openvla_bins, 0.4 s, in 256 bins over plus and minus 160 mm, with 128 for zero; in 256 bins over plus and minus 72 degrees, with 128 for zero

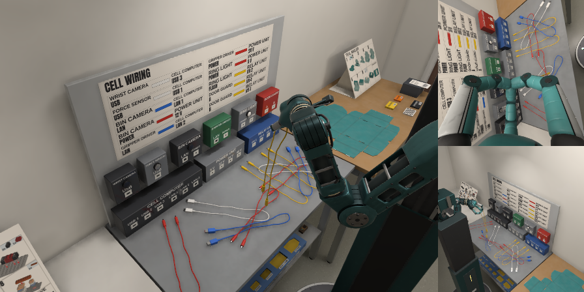R 204 -69 925, -2 13 99, -9 99 -13, 0, tips 0 -7 137, 7 4 138, -7 4 137. Base. Camera 976, 1 -79 -61

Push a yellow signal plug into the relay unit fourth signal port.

128 128 128 128 128 128 8 128 128 128 128 128 128 128 128 128 128 128 128
